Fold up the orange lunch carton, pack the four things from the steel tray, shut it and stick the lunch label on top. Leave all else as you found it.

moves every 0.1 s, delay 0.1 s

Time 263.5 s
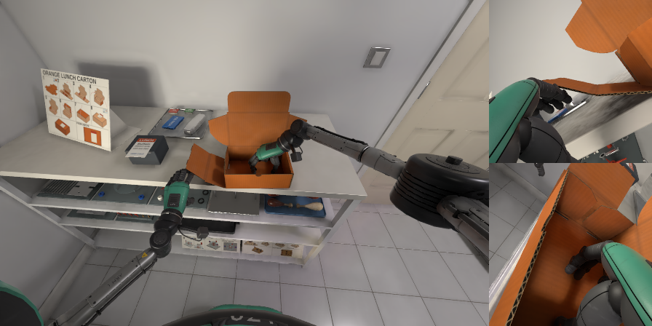C545 R519629365500600501401500516055t510513624i523584625m506583625r490541564l479539558e577559292 L452625346503564577498577436090t515506625i521401626m504401625r488400622l472400605e405597224 E503543

L511477503494502500500
L510479502494502501500
L510479502494502501500
L511478501494502501500i501499499
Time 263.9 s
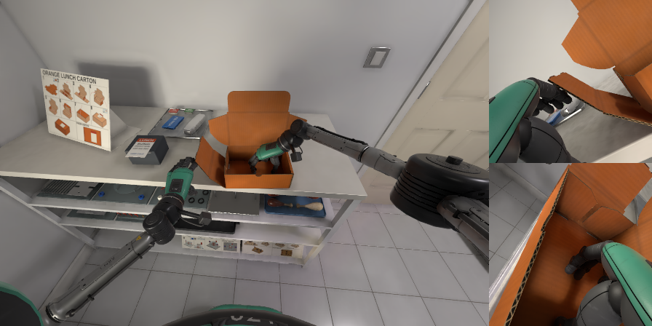C545 R519629365500600501401500516055t510513624i523584625m506583625r490541564l479539558e577559291 L457614347505572570496570428090t515506625i521401626m504401625r488400622l472400605e400593231 E503543

L515484501495502501500
L520491502496501500500
L523495502496501500500
L524495502496501501500
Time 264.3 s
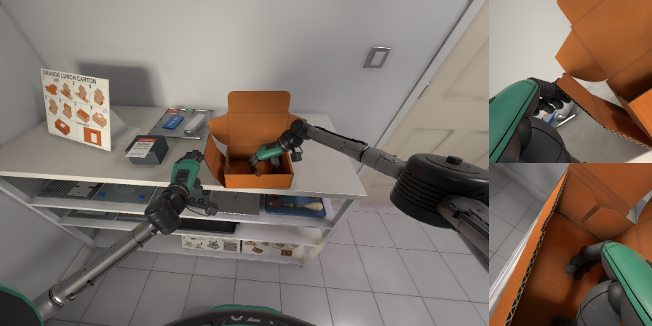C545 R519629365500600501401500516055t510513624i523584625m506583625r490541564l479539558e577559291 L464610347506576565495566425091t515506625i521400625m504401625r488400622l472400605e399593235 E503543

L524496503496502501500
L525497503497502500500e512505516
L525498503497503500500
L526498503496503501500i500501501
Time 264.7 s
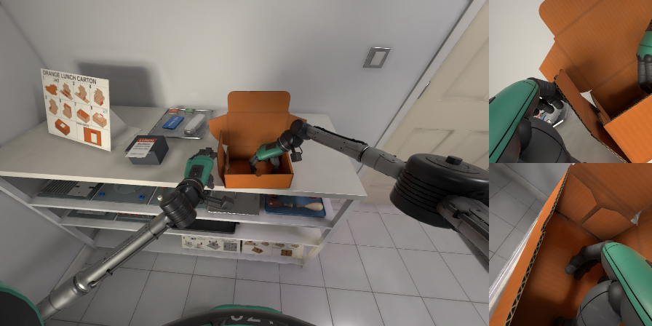C545 R519629365500600501401500516055t510513624i523584625m506583625r490541564l479539558e577559291 L475608348507579561492561421091t515506625i521400625m504401625r488400622l472400605e406597244 E503543

L526499503496503501500
L526499503496502501500
L526500503495503501500
L527500502495503500500
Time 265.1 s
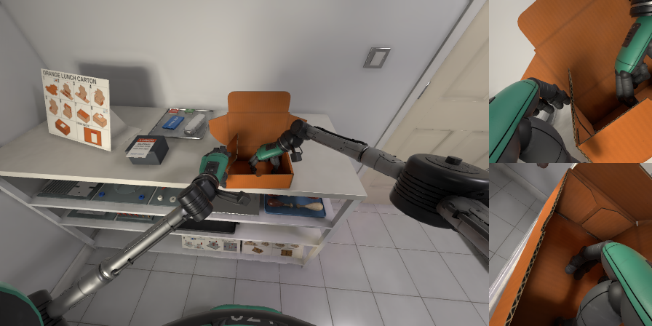C545 R519629365500600501401500516055t510513624i523583625m506583625r490541564l479539558e577559291 L484608349507582556489557418090t515506625i519402626m504401625r488400622l472400605e412599248 E503543

L520500502496502500500
Li502500500
Li502500500
Li502500500
